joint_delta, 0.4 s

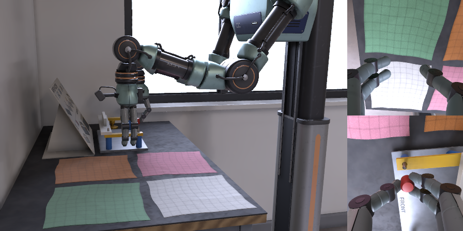R joints 11 1 95 1 -107 1, 476 -243 124, 0 0 -100, 100 -1 0, 8, tips 0 -12 144, 12 14 146, -12 12 146. L joints 29 0 79 0 -108 93, 566 237 177, 1 0 -100, 5 -100 0, 45, tips 0 32 145, 12 -31 147, -12 -30 146. Torso joints 856. Base. Camera 656 1197 426, -22 -96 -19, -98 22 1

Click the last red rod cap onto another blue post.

R484476519479514498492t500522488i500479490m500482492 L500500500500500500501t500500500i500500500m500500500 B500500500
